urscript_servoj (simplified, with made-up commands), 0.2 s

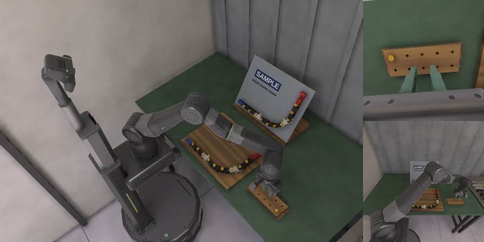R joints 60 61 47 0 72 120, 342 -621 71, 0 1 -100, 0 100 1, 26. Torso joints 481. Base. Camera -204 -1047 1393, 29 59 -76, 80 -59 -15
servoj([1.0483, 1.0605, 0.8246, 0.0031, 1.2599, 2.0962])
rq_move(196)
set_torso([0.481])
set_base([0.000, 0.000, 0.0000])

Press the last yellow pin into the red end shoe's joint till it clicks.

servoj([1.0994, 1.1603, 0.6191, 0.0002, 1.3610, 2.0461])
set_base([0.000, 0.000, -0.0003])
